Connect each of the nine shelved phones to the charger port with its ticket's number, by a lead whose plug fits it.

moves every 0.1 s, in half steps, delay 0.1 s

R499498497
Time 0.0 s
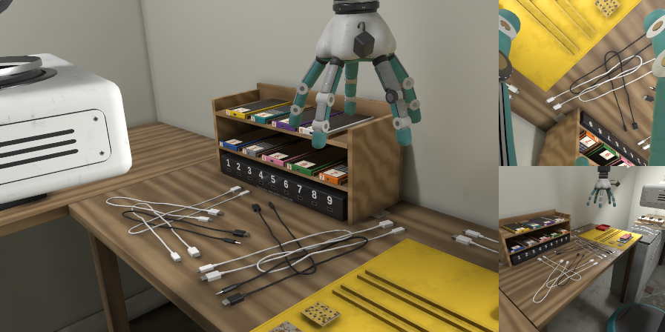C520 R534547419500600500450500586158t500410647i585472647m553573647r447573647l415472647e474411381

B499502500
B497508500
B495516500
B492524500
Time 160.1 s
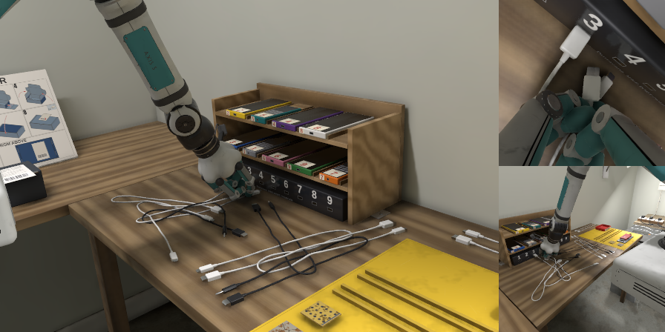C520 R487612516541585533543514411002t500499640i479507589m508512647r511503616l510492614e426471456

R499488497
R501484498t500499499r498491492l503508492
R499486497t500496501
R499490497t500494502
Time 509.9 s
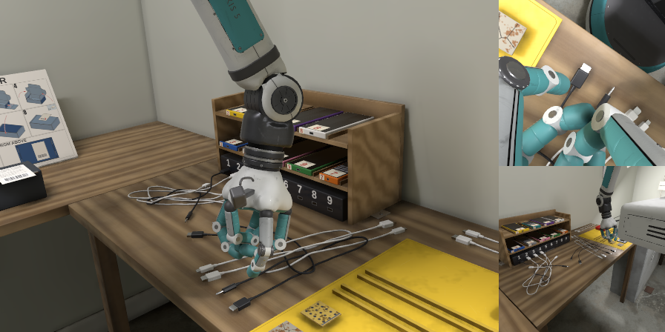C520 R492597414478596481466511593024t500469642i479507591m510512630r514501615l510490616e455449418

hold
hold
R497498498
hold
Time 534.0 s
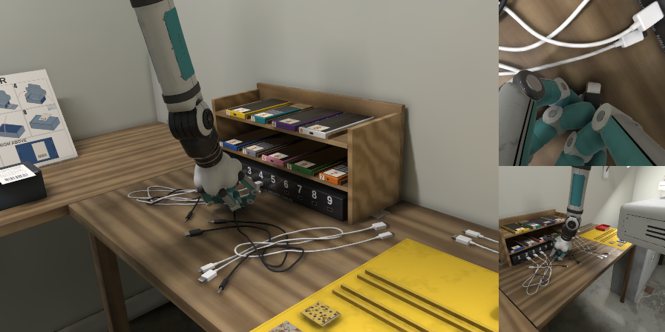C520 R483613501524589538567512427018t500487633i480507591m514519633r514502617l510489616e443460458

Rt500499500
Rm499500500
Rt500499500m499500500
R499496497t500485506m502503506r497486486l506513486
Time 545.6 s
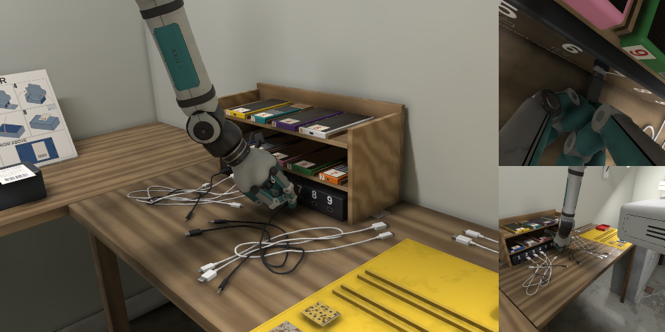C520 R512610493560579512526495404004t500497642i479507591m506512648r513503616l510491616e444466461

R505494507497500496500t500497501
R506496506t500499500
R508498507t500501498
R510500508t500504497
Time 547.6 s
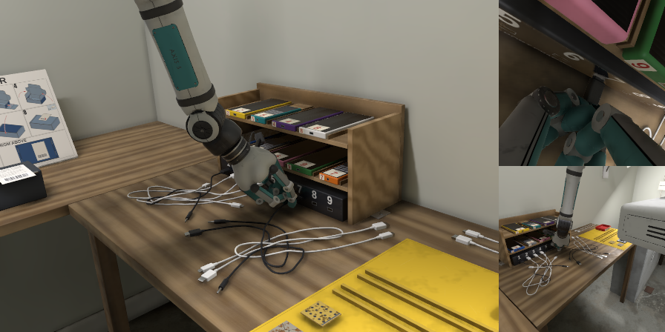C520 R512609494561579510526493404004t500498639i479507591m504513647r513503616l510492615e444466461

hold
R510496508
R510494508
R510492506
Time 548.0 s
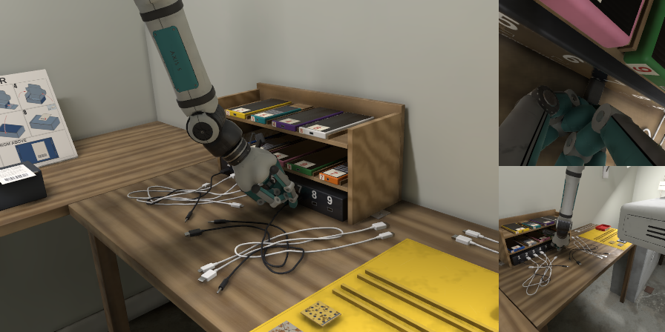C520 R512610495562578510526492404004t500498639i479507591m504513647r513503616l510492615e444467462

hold
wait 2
R506496501t500502498r499495496l502504496
R503498499t500502499
R497500496
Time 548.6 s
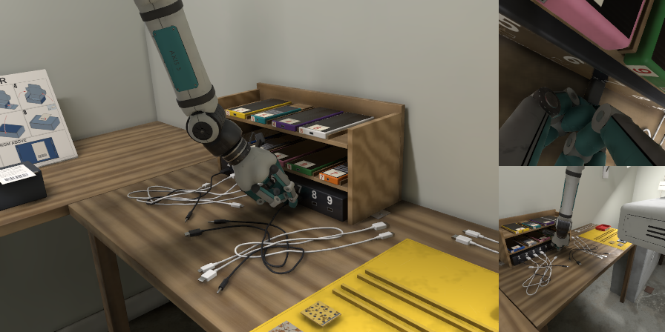C520 R512610495562578510525492404004t500497639i479507591m504513647r513503616l510491615e444467462

R494500494t500503498
R493500496t500504497
Rt500505497
hold
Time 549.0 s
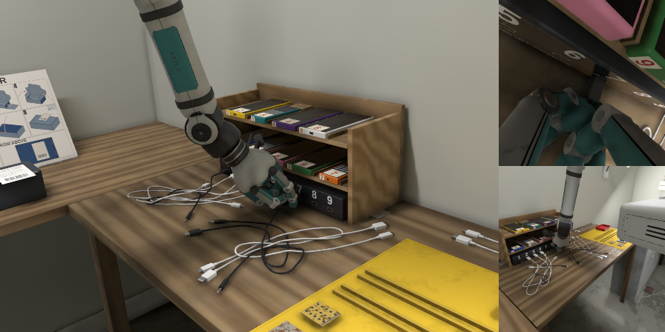C520 R512610494562577510525492404004t500497639i479507591m507512648r513503616l510491615e444467462

Rt500502499m499495498
Rt500496501m501502500
hold
Rt500496501m501502500
Rt500496501m502502500
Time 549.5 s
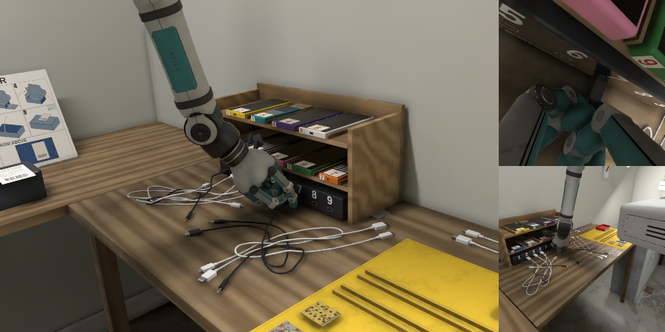C520 R511610494562577510526492404007t500494640i479507591m508514648r513503616l510491616e444467462

Rt500496501m502501500
Rt500496501m503501500
Rt500496501m502502500
Rt500496501
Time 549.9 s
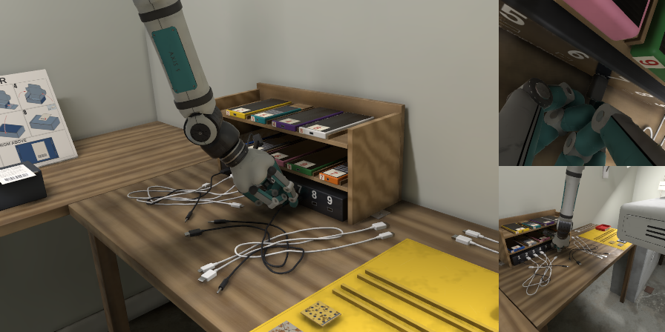C520 R511610494562578510526492404013t500489642i479507591m511516648r513503616l510491616e443467462

Rt500496501m501502500
Rt500496501m501502500
Rt500496501m502502500
Rt500496500
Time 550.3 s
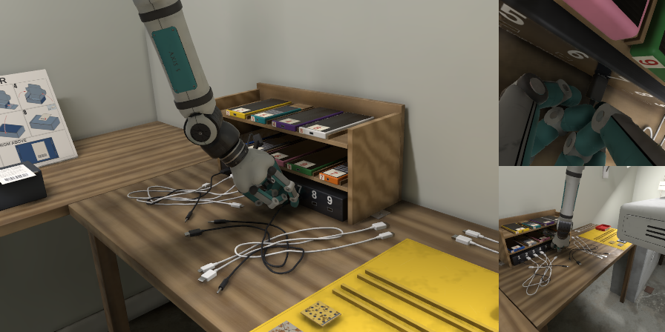C520 R511610494562577510526492404017t500484643i479507591m512517648r513503616l510491616e444467462

Rt500496500m502502500
R499496497503498502500t500484503m503503499r497485485l506514484
R495486493510492510500
R492476486515488518500t500489502m502502499r497485484
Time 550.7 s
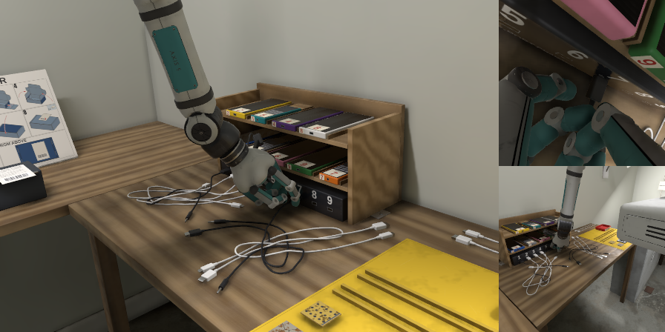C520 R511610494561578513527495404026t500474645i479507591m514520647r512502616l510491615e444467462

R491474483514488519500
R489478487514488517500
R490482490512490516500
R495488493508494511500
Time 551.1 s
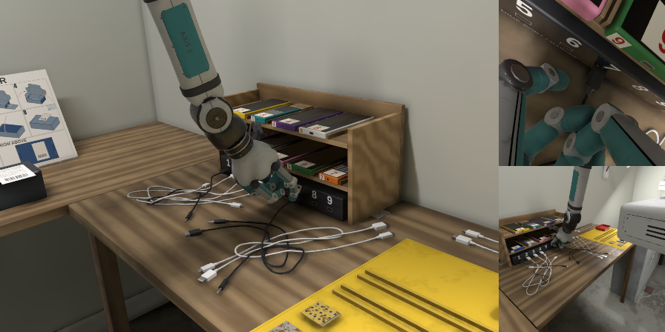C520 R509605492547584527536510407032t500467646i479507590m515521647r512502616l510491615e447458452

R498496495
hold
hold
R493496487499492502500
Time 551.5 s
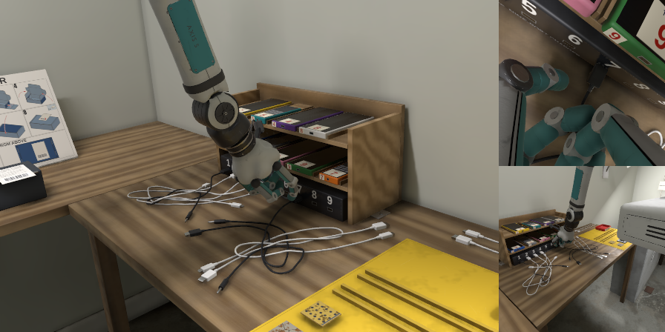C520 R508604492545585529537512408032t500467646i479507590m515521647r512502616l510491615e447457451

R488494473497484501500
R486492460496476503500
R482492451497470505500
R478494444495468504500
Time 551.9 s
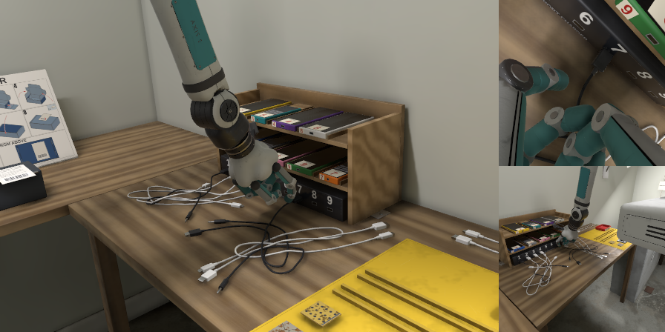C520 R505603484538586534552511415032t500467646i479507590m515521647r512502616l510491615e449454445

R477494446495466504500
R477494446495464504500
R476496445494464503500
R476496445494466503500
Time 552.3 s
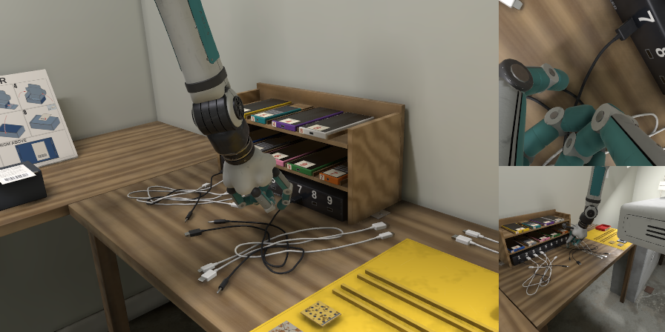C520 R500602472526589538572509431032t500467646i479507590m515521647r512502616l510491615e451451435

R477498446494466503500
R477500446495466502500
R476500448495466502500
R476498448493466501500
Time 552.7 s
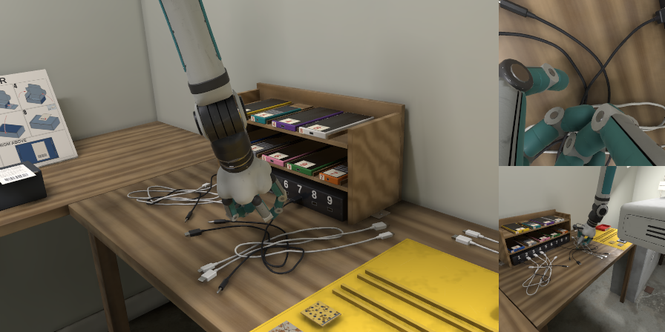C520 R496602462516590540585508448032t500467646i479507590m515521647r512502616l510491615e453450429

R476498448493464501500
R476498448493464501500
R477498446493466501500
R475500447493466501500
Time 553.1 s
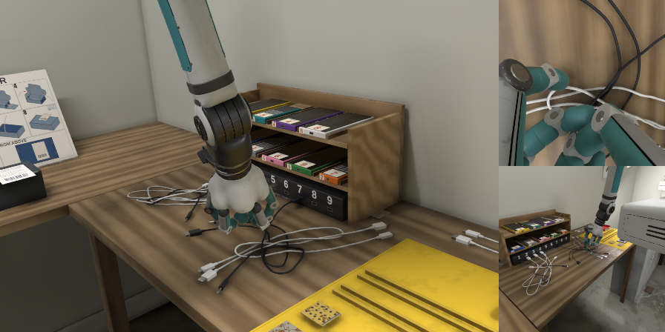C520 R491602451505592538596505473032t500467646i479507590m515521647r512502616l510491615e454448421

R475500447493466501500
R476498448494466499500
R476498448494466499500
R476498448492466498500
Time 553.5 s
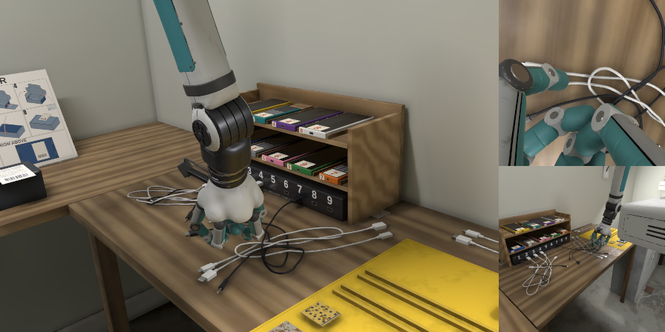C520 R485602437496594533600504501032t500467646i479507590m515521647r512502616l510491615e454447413

R476498448493466496500
R475498450495466497500
R475498450495468497500
R479498459495474497500
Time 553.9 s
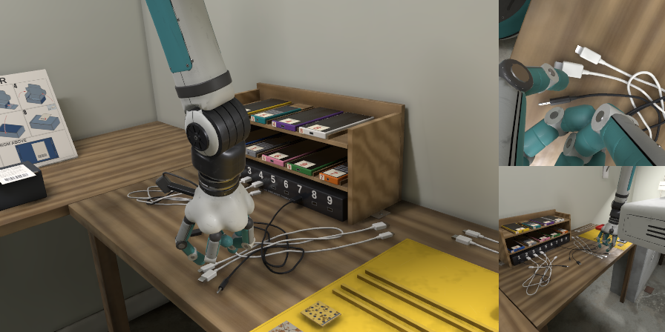C520 R480602427491596528597502524032t500467646i479507590m515521647r512502616l510491615e454446409

R486500472497480498500
R493500484
R497498494497496501500
hold
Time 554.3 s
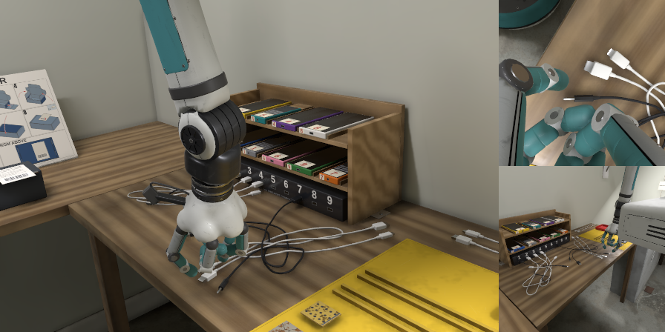C520 R478602422489596525593502535032t500467646i479507590m515521647r512502616l510491615e453445406

hold
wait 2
R497500501
hold
R497498501
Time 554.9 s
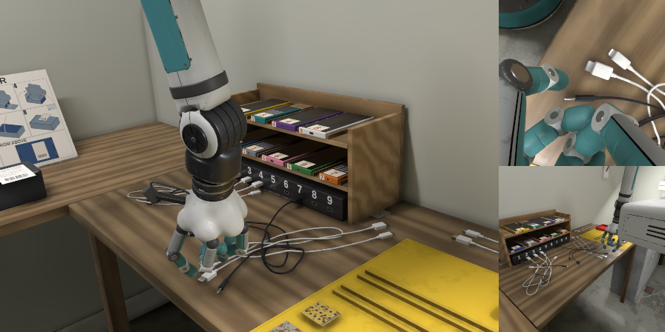C520 R478602422488596524593502536032t500467646i479507590m515521647r512502616l510491615e453445407

hold
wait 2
Rt500517501m494492501
Rt500514504
Rt500516502m494492500
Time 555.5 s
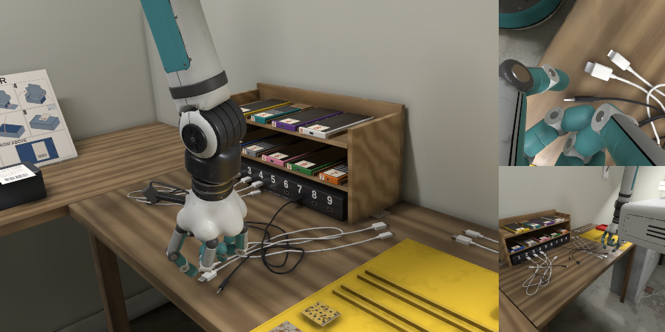C520 R478602422488596524593502536025t500475647i479507590m513519648r512502616l510491615e453445407

Rt500512499m494491499
Rm495494499
hold
Rt500503499
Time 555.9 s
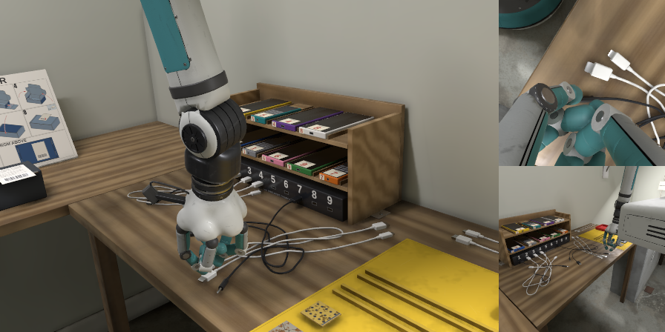C520 R478602422488596524593502536009t500488647i479507590m507510648r512502616l510491615e453445407

Rt500502499
hold
hold
R487506507
R472512514501502498500
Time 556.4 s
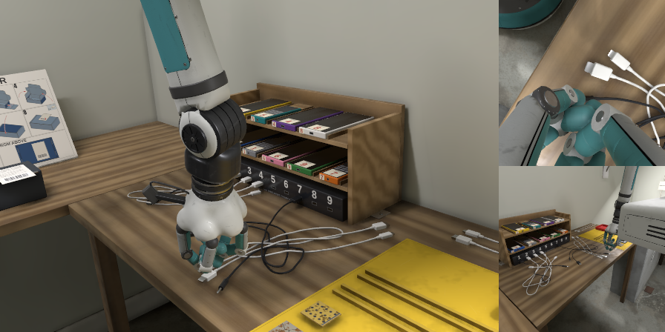C520 R477602422489596524593502536005t500491646i479507590m506509647r512502616l510491615e453445407

R457520524
R450524527
R460524523
R476522514
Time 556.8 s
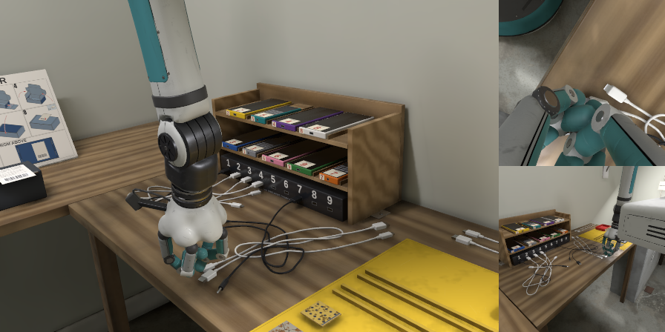C520 R468607427489596524594502535005t500491646i479507590m506509647r512502616l510491615e454447410

R494516510
R508510511
R518504512
R521500516
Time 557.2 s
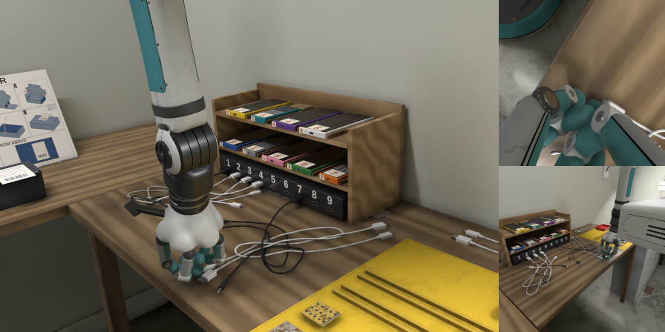C520 R469611431489596524594502535005t500491646i479507590m506509647r512502616l510491615e456450413

R516498520
R511498525
R505498528
R498498533m501500500
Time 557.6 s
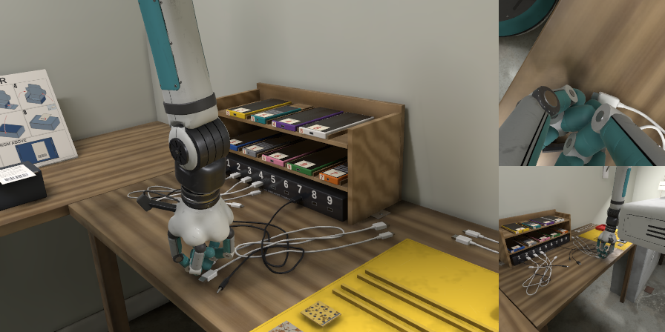C520 R472611436489596524594502535005t500491646i479507590m505508647r512502616l510491615e456451418

R490500538
R484500541
R481498542
R482496540m501501500
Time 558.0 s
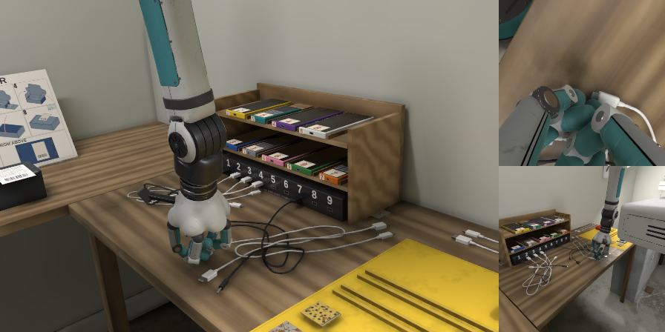C520 R469611444489596524594502535005t500491646i479507590m506508646r512502616l510491615e455451423

R486490529
R493482512
R504480489
R516482468
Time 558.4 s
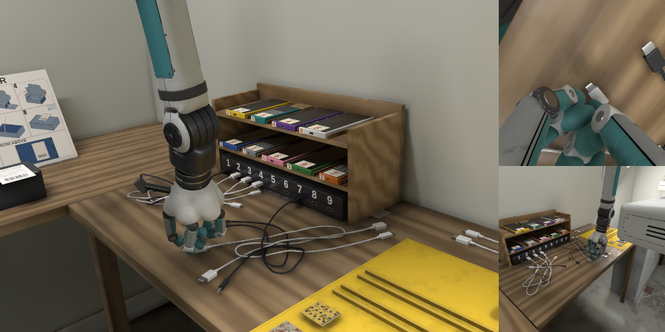C520 R468608448489596524594501535005t500491646i479507590m506508646r512502616l510491615e452448427

R525490447m499500500
R532498438
R534502434
R532502435
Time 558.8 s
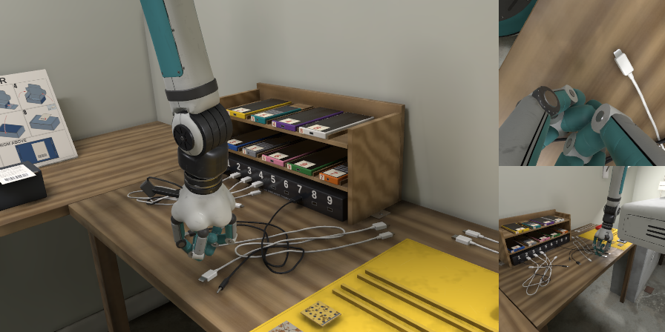C520 R474607438489596525594501535005t500491646i479507590m506509646r512502616l510491615e454448420

R524504449
R516508468
R506514485
R499514497
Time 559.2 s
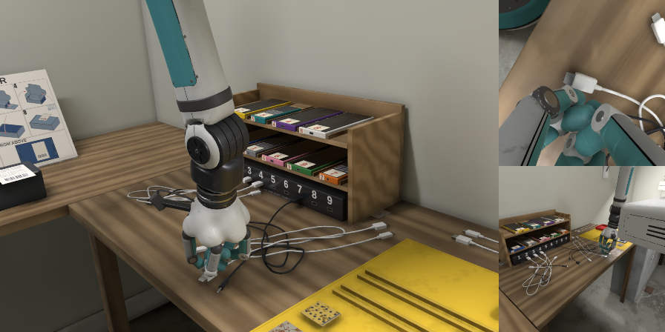C520 R479609428489596525594502535005t500491646i479507590m506508646r512502616l510491615e457451411

R491510509
R485504515
R480500519t500500499
R479496521
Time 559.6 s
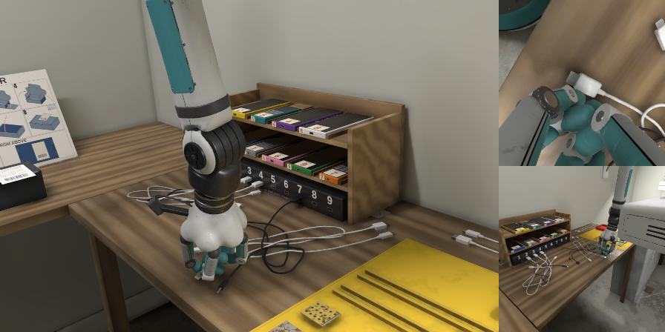C520 R476611431489596524594502535005t500491646i479507590m506508646r512502616l510491615e457452413

R484490516
R491482511
R502468505
R510458503
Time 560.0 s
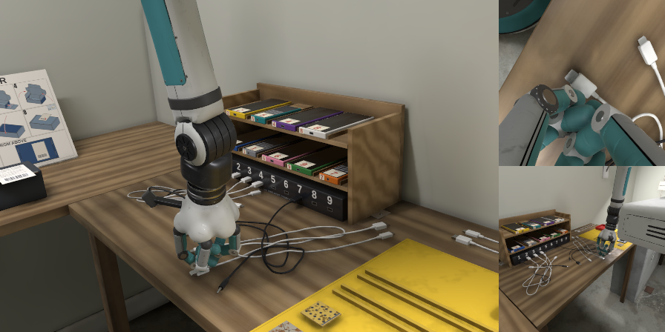C520 R475607434489596524594501535005t500491645i479507590m506508646r512502616l510491615e455448415

R514458503
R513466505
R510480503
hold
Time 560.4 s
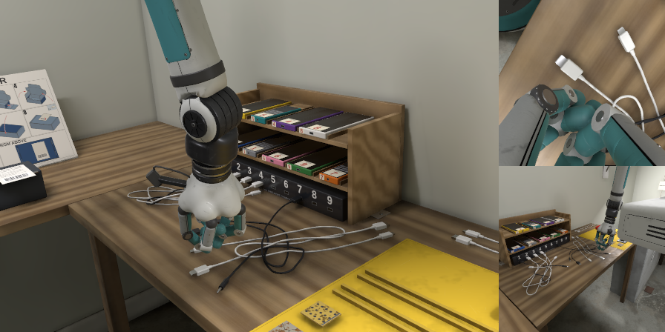C520 R477600435490596524594501535005t500491645i479507590m506508646r512502616l510491615e451443415

hold
hold
R497498501502498497500t500503490i533489550m498496487r490502514l469498529
R497494501503494490500t500499488i595469560m501501490r487506515l403477531
R497492501504490484500t500492493i630457533m504505491r487510512l388472517
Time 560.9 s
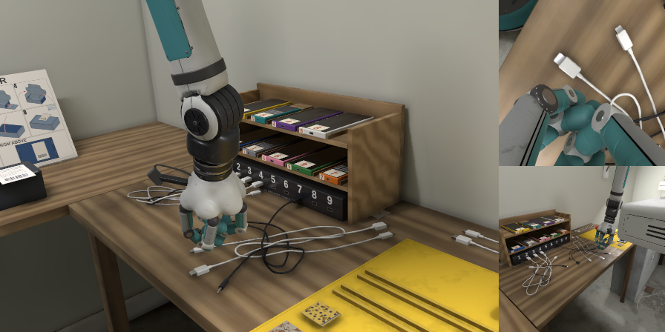C520 R477600435490596525593500536002t500493643i480507599m504507644r510503620l508492619e451443415

R496492500504486481500t500499490m504501491r488508504l388474500
R496492500499484481500t500496494i566480477m505502493r488512506l440488481
R496490503495482481500t500491496i521494485m504504495r489512504l480497487
R496490503492480482500t500489499m505507498r490511502
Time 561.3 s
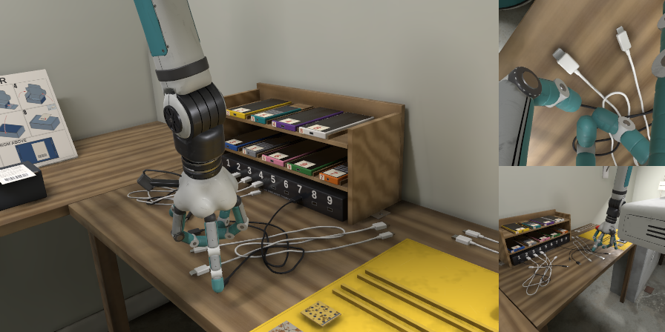C520 R477598435500597526589488545015t500484635i604466637m511514635r497512631l397465637e449440415

R496490503491478483500t500489499i507498494m506509499r490508500l496499496
R496490503490476485500i504499497m505507500l496499496
R496492503486476488500i504499496r495503500l494498494
R496494503485476489500l493498493
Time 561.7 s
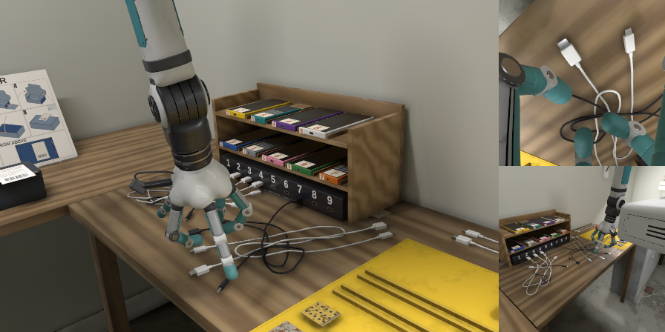C520 R477596436509598519576481562041t500471632i611464631m517523632r485523632l393465634e445436420

R498494503485476489500
R498496503484476491500
R496498503483476493500l496499496
R496500503483476493500
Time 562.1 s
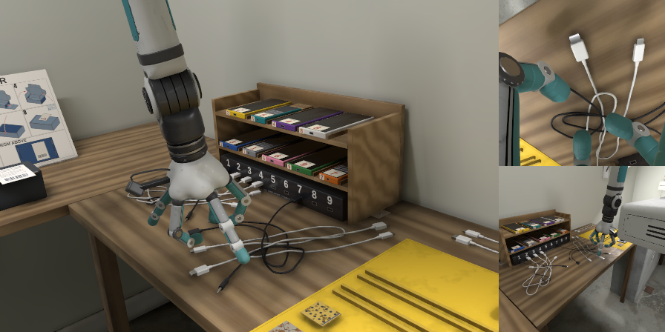C520 R477595437513599510564484575044t500470632i613463629m518524633r483524632l390465632e443435423

R496500503483474493500
R496500503484474496500
R496498503484476496500
R496498503482476495500
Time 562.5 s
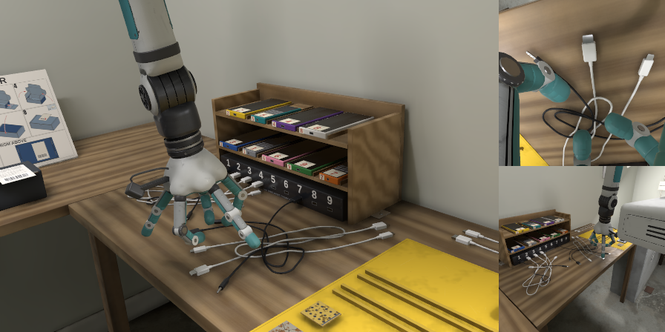C520 R477596437517598500545492589044t500470632i613463629m518524633r483524632l390465632e441435429

R498498503481476496500
R498500503483476497500
R498500503482476499500
R499500502481478501500
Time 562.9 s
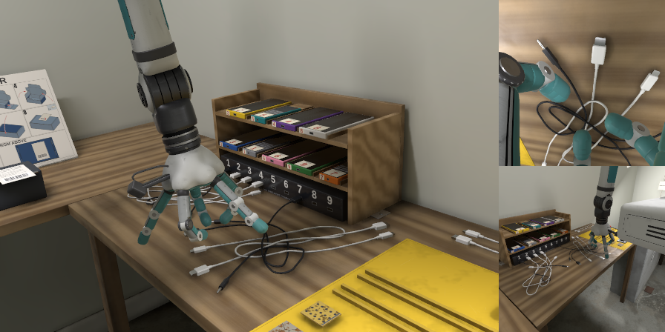C520 R476596438521597490528504596044t500470632i613463629m518524633r483524632l390465632e440436434

R499498502481478505500
R499498502482480508500
R499498502483480511500
R497500501484482512500
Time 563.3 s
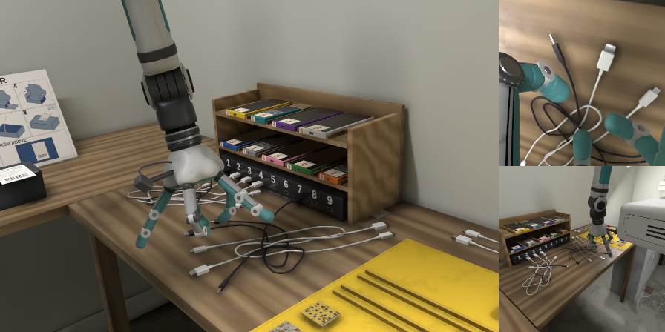C520 R476596439519596479512519598044t500470632i613463629m518524633r483524632l390465632e439438438

R499500502487484516500
R499498502490486517500
R499498502494488519500
R500498500496488523500
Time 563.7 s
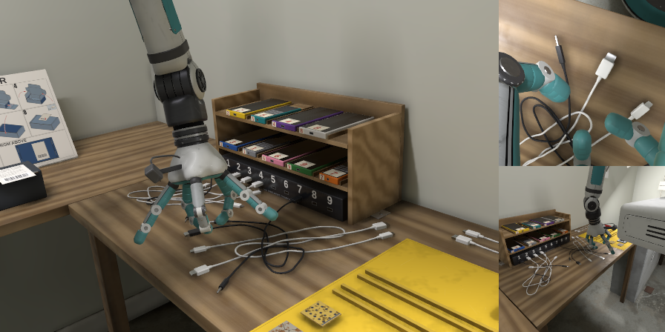C520 R476596439512595473499528596044t500470632i613463629m518524633r483524632l390465632e440439440

R500500500500490525500
R500500500504492525500
R500498500509494525500
R501498498513496526500
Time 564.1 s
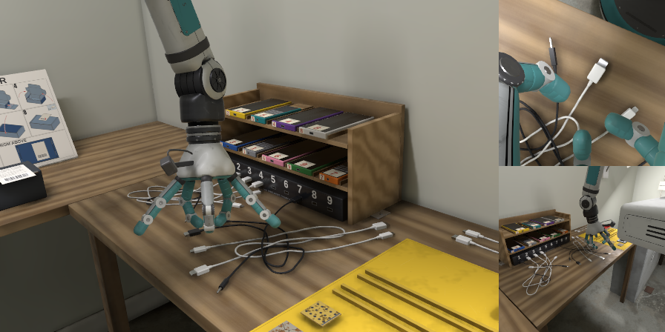C520 R476596440494596473485526595044t500470632i613463629m518524633r483524632l390465632e444442438

R501498498518496526500
R501498498518498521500
R500498500515500515500
R498500499508500507500
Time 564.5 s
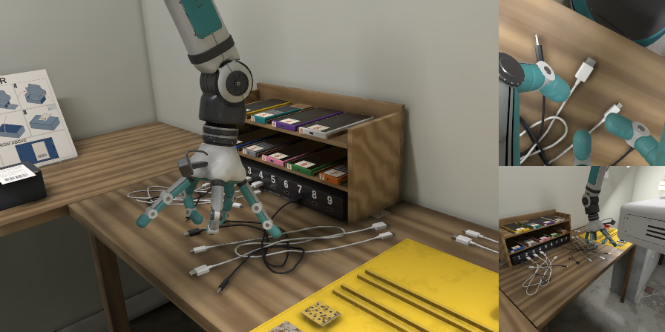C520 R476595440478596484480512597044t500470632i613463629m518524633r483524632l390465632e448444433

hold
hold
hold
Ri495502504r504494503l498499498
Ri482506513l509503507
